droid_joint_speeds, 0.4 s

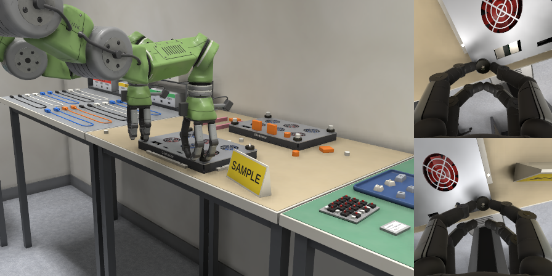R joints -11 -30 80 44 39 -116 155, 443 -127 46, -2 0 -100, -26 -96 0, 18, tips 18 -17 146, 18 17 146, -18 10 144, -18 -18 144. L joints -9 -23 61 61 135 126 -149, 446 142 41, -2 1 -100, -40 -92 0, 20, tips 19 17 146, 18 -18 146, -18 -4 142, -18 7 143. Torso joints 756. Base. Camera -273 -943 382, 65 71 -26, 74 -67 1

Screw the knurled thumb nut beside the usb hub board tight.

[0.00, 0.00, 0.01, 0.00, 0.00, -0.01, 0.00, 1.00, 0.000, 0.003, 0.002, -0.003, -0.007, 0.000, 0.000, -0.006, 0.001, 0.000, 0.006, 0.000, 0.00, 0.00, 0.00, 0.00, 0.00, 0.00, 0.00, 0.96, 0.000, 0.000, 0.000, 0.003, 0.000, -0.002, 0.000, 0.000, 0.000, 0.000, 0.000, 0.000, 0.000, 0.000, 0.000, 0.000]
